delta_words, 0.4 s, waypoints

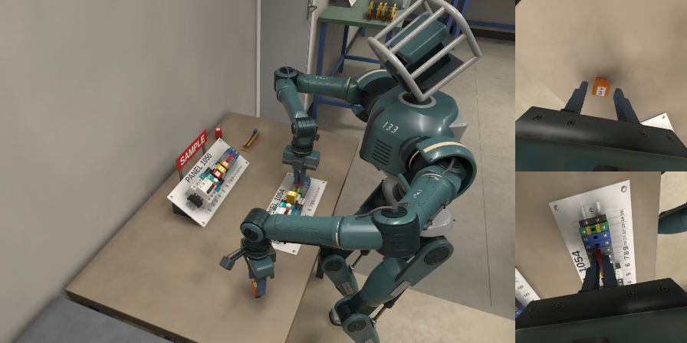R 144 846 1057, 0 100 1, 93 0 -37, 8. L 3 864 658, 0 100 0, -37 0 93, 48. Base. Camera 915, 0 61 79, 100 -1 0

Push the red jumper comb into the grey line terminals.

R right 0 tipaway 0 close 8 L down 16 tipaway 0 B500500500
